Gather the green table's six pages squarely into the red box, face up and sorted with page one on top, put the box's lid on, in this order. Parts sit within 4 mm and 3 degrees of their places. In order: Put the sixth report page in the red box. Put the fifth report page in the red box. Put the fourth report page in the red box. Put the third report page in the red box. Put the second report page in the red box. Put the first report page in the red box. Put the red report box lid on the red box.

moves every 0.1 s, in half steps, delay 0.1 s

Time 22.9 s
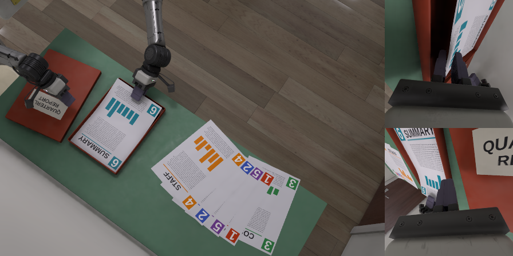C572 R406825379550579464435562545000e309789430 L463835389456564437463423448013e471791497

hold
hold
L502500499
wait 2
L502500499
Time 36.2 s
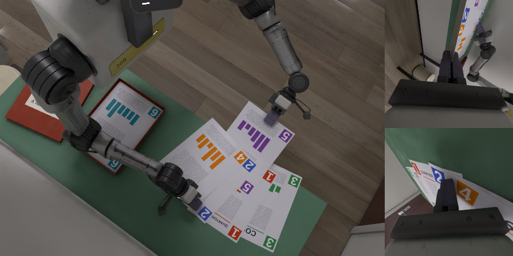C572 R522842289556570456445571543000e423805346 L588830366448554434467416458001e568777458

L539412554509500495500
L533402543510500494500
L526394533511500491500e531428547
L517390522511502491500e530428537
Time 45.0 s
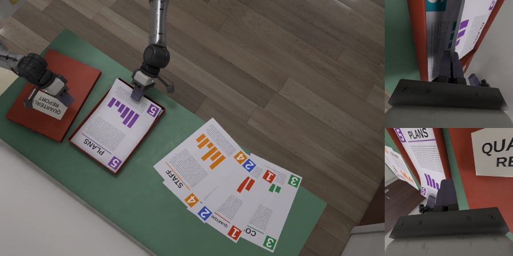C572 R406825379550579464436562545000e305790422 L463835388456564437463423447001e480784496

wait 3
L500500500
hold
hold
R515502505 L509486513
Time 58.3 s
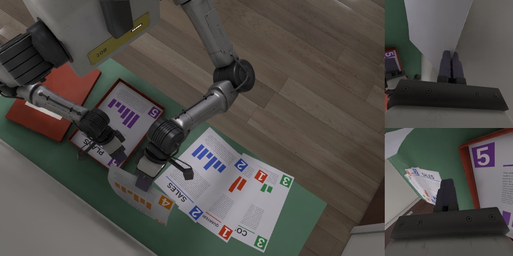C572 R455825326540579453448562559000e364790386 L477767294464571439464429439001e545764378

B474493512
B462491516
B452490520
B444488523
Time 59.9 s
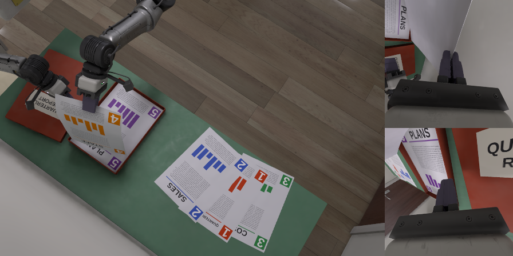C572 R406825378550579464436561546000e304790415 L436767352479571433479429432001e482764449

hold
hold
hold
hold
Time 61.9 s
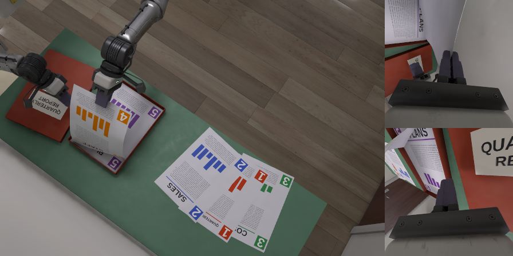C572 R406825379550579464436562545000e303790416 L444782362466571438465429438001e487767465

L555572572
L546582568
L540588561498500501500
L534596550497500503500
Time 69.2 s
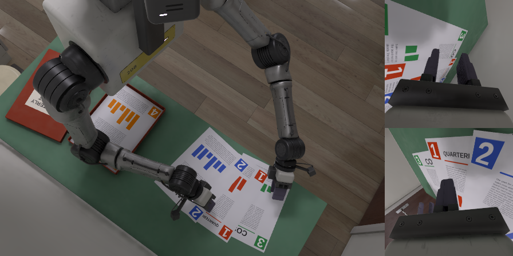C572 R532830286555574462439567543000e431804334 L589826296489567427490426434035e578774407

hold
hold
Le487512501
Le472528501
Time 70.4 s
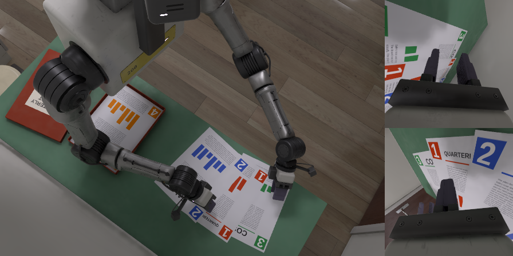C572 R532830286555574462439567543000e431804334 L589826296489567427490426434035e562786404

Le452520476
Le466512482
hold
hold
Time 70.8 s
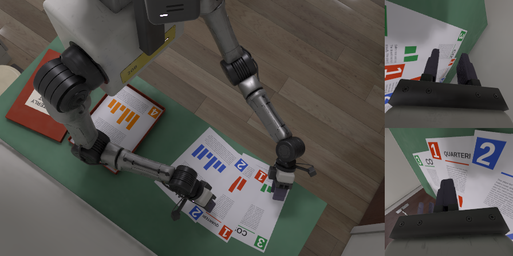C572 R532830286555574462439567543000e431804334 L589826296488567427490426434035e553790400

L503500500
hold
R500502500 L500502500
R498520501 L500520503
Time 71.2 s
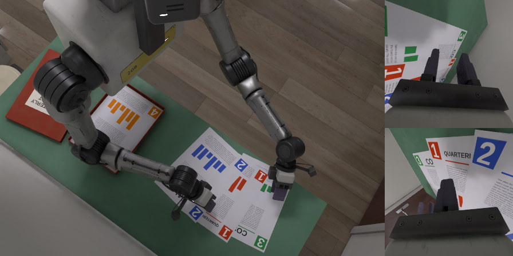C572 R532830286555574462439567543000e431804334 L589826296489567427490426434035e553790400

R497540503 L500540506
R495552504 L497552505
R497552503 L497552503
R500542500 L500542500
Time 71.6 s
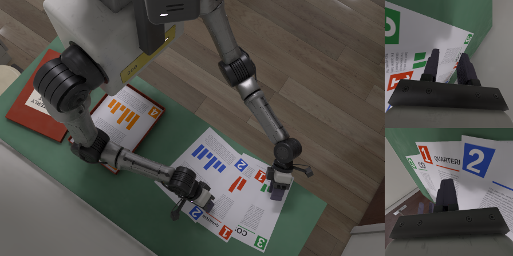C572 R532838287555574462439567543000e431804335 L589835297489567427490426434035e552790399

R500530500 L501528502
R494514508 L499514520
R485506519e481500509 L496506541
R474506531 L492506563
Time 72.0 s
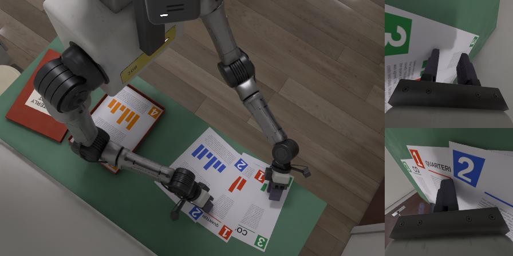C572 R531842287555574461440568542000e431805337 L589839298489567426490425434035e551790399

R468506536 L489506573
R469506535 L488506571
R474506531 L490504565
R483506520 L492492552498502501500
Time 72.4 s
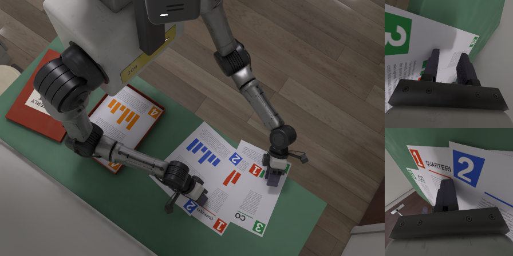C572 R526842293556574461440568542000e425805341 L588839311489567426490425434035e549795412

L495478546497508503500
L500478564491516502500
L503488588487524503500
L501500608486530505500
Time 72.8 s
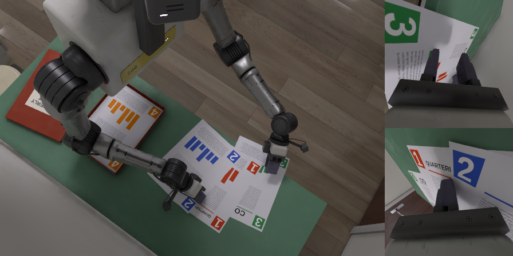C572 R525842294556574461440568542000e423805343 L588836323483564425486423438035e549797423

L501502608484532506500
L501516592486528505500
L499536572487520503500
L492542528494512502500
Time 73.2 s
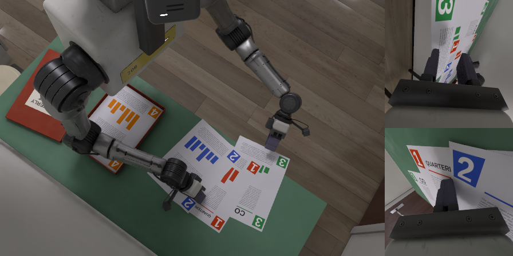C572 R525842295556574461440568542000e423805343 L588838343465555424477416450035e551796438

L485532486
L481518460
L480508459
L486500475
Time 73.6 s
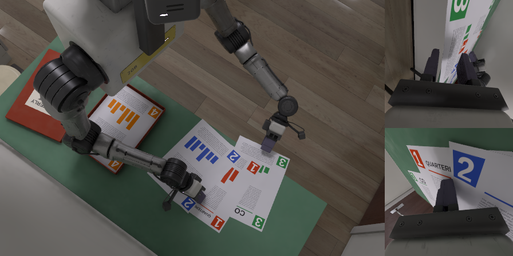C572 R525842295556574461440568542000e423805343 L585843341462553424476415453035e550797436

L494500490500500500500
hold
hold
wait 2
L500500503
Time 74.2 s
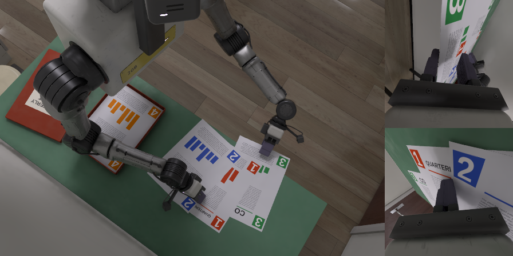C572 R525842295556574461440568542000e423805343 L584843338462553424476415453035e550797433

L498500504
hold
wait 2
L500502500500500500464
hold
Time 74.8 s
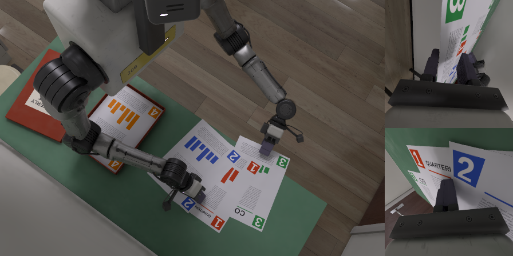C572 R525842295556574461440568542000e423805343 L584844339462553424476415453035e550797434

hold
hold
hold
L498500501
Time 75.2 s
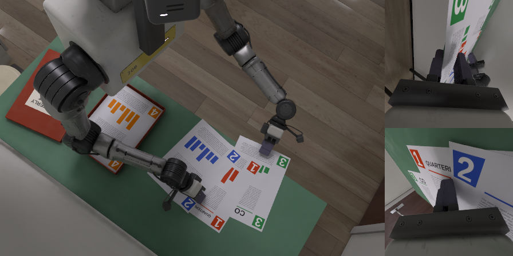C572 R525842295556574461440568542000e423805343 L584844339462553424476415453019e550797433

hold
hold
hold
hold
L505494512
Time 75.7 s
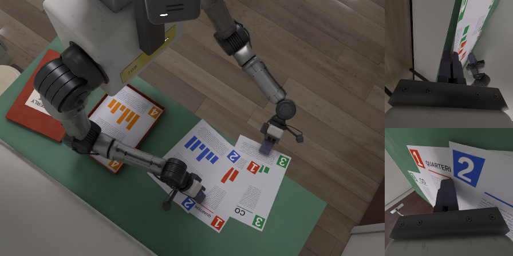C572 R525842295556574461440568542000e423805343 L584844339462553424476415453001e550797434

L513482533
L524470558
L533462577
L538454583
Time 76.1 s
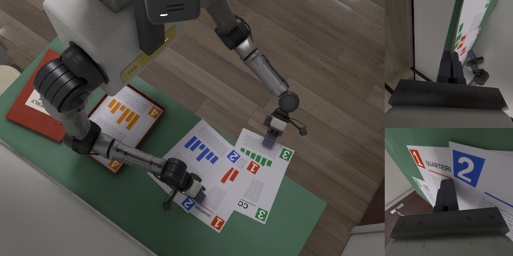C572 R525842295556574462440568542000e423805343 L587839347462553424476415452001e551797439

L538450586502500499500
L536440580
L532428573504500499500
L530416564509500498500
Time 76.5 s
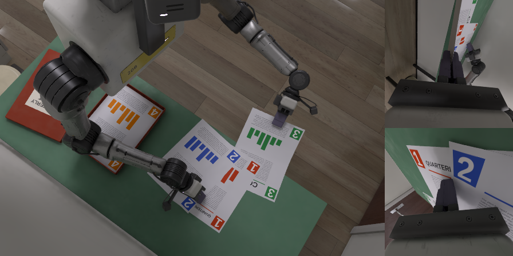C572 R525842295556574462440568542000e423805343 L595828363463554425476416451001e554792453

L525406555512500495500
L520398544512498495500
L515390532512498495500
L506388516512500495500
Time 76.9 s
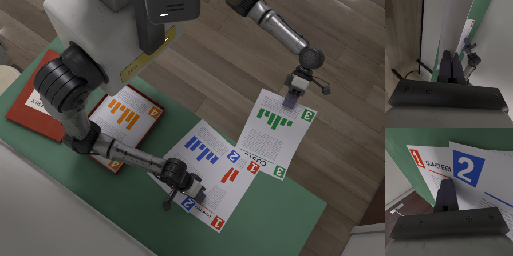C572 R525842295556574462440568542000e423805343 L600808374466561429473421445001e560784466

L497388497509500495500e539468508
R492496507 L489390475507500496500
R481474514 L479398455
R464448526e461494513 L468406443
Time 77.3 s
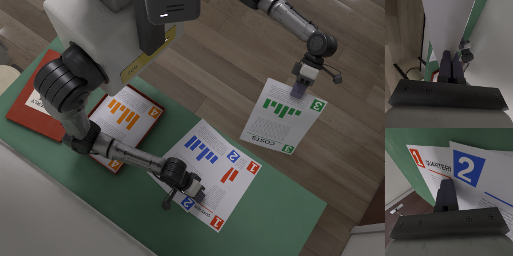C572 R524842296555574462439567543000e423805343 L599785372468567433471426440001e568777469

R445432537e443490520 L453418435500498500500
R429438549501498502500 L437432431
R417456560503498503500 L421452434500496500500
R409474566e410472549 L409470436501496502500
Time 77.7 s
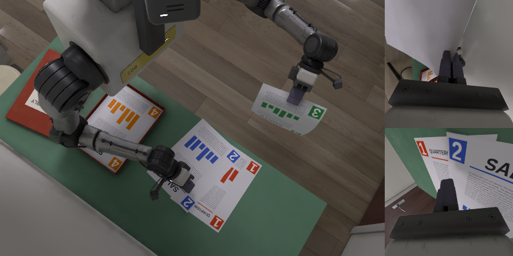C572 R513829304555575462439567542000e412803348 L589769359469567433472426439001e575776459

R405488567501500504500e404462552 L402486440501496502500
R405494567501498504500e403454553 L398496441502494499500e482534436
R406494569503498503500e404446555 L398500441502494499500e475536432
R405494570503498503500e404438552 L397502444502494499500e472536426
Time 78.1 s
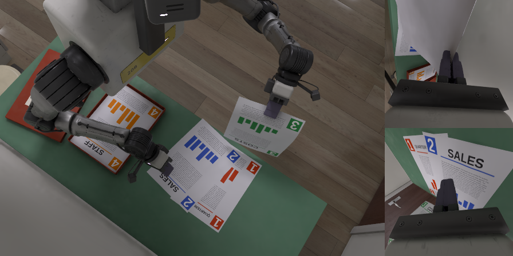C572 R493826318553576464437564543000e393796359 L568766347472568432474427437001e574780447

R405494567503498503500e407428552 L399500445503494500500
R412496564503498503500e417426548 L397500444503494500500
R427498553e434432540 L399500442500494500500
R449498536501500502500 L399500442502494499500
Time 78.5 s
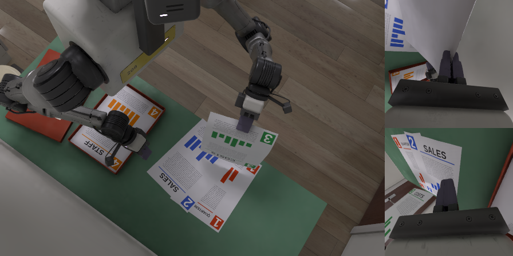C572 R475825332552578466435562543000e374782369 L547767335475569432476428435001e568787430

R475498517501500502500 L397500444503494500500
L399500442503494500500
L400502444502494499500
L399500445502494499500
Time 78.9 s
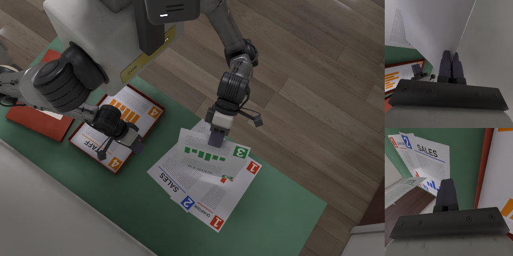C572 R470825335552579466434562543000e368775373 L526767323479570432479428433001e557792412

L397500446501494502500
L404500448501494502500
L421500455502496499500
L444500469502498499500
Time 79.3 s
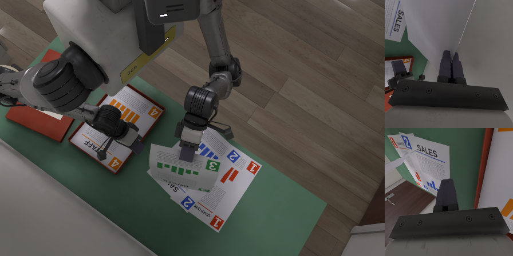C572 R470825335552579466434562543000e369775373 L506767313482570431482429432001e543793396

L474500486
hold
hold
hold
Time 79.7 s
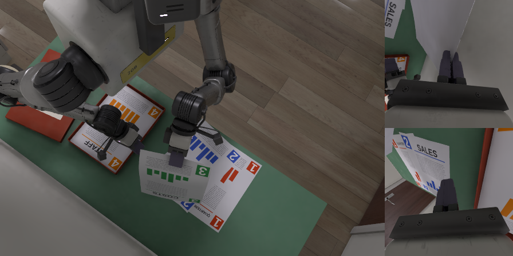C572 R470825335552579466434562543000e369775373 L500767310483571431482429432001e537792391

R500500500
hold
B498500500
B490498499
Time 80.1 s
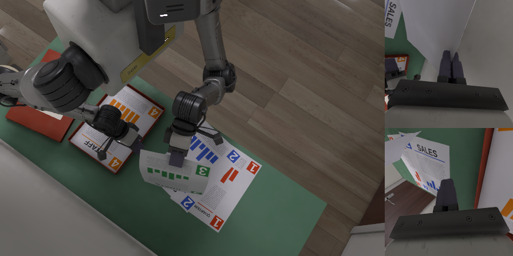C572 R470825335552579466434562543000e369775373 L500767310482571431482429432001e537792391

B479497498
B466495498
B456494497
B447492496
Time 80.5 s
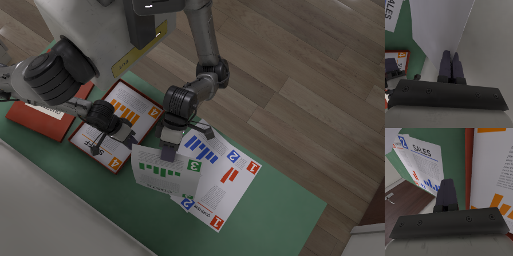C572 R462825341551579466435562544000e362775378 L492767315482571432482429432001e531792395

B439491495
B434490495
B432489495
B432489495
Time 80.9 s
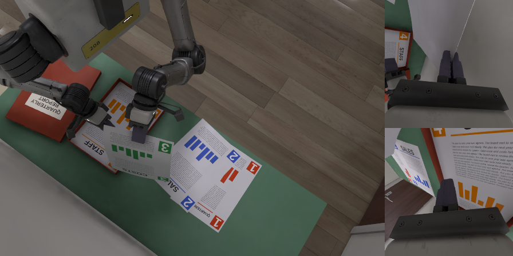C572 R440825356551579465435562545000e342775393 L470767330481571432481429432001e511792408

B434490495
B438490495
B444490496
B453491496
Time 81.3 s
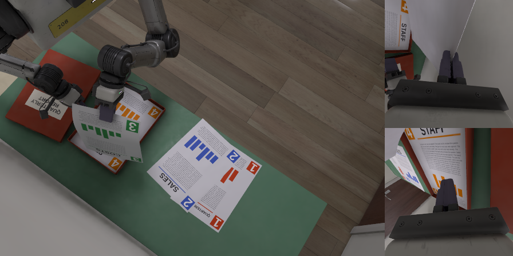C572 R417825372550579465436562546000e319775410 L447767345480571432480429432001e489792423

B463493497
B474496498
B485498499
hold
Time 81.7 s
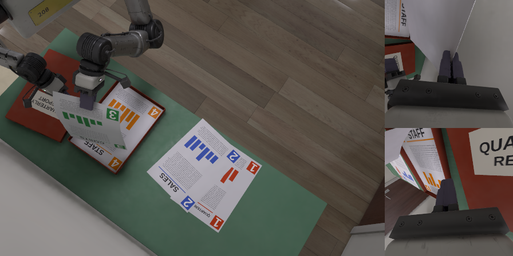C572 R404825380550579464436562546000e304775421 L433767354480571432479429432001e474792433

hold
hold
hold
hold
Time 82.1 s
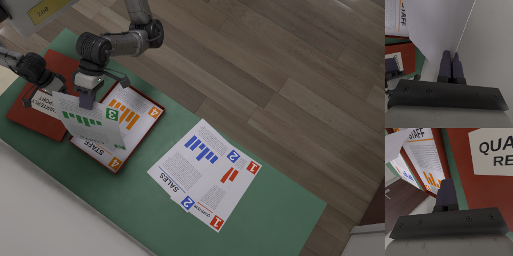C572 R405825379550579464436562546000e305775421 L434767353480571432479429433001e474792433

hold
hold
hold
hold
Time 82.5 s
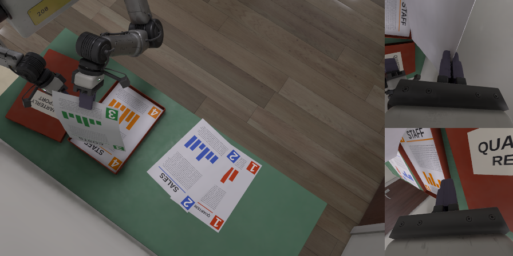C572 R405825380550579464436562546000e305775421 L434767353480571432479429432001e474792433

hold
hold
L506522498500502500500
L511544498500504500500
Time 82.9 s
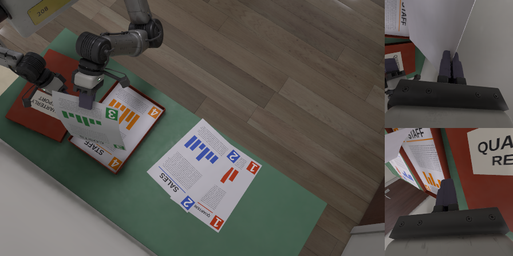C572 R404825380550579464436562546000e305775421 L434767353480571432479429433001e474792433

L515556505501508502500
L516550515501512502500
L526542530500522500500
L540534545500532500500
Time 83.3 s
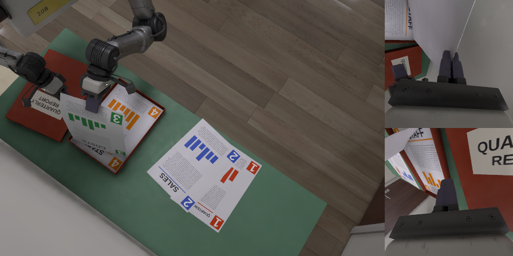C572 R404825380550579464436562546000e304775421 L437777355474571434475429434001e477795441

L557538559502536499500e581490581
L567546564502534499500
L562560568500522500500
L553570570500510500500
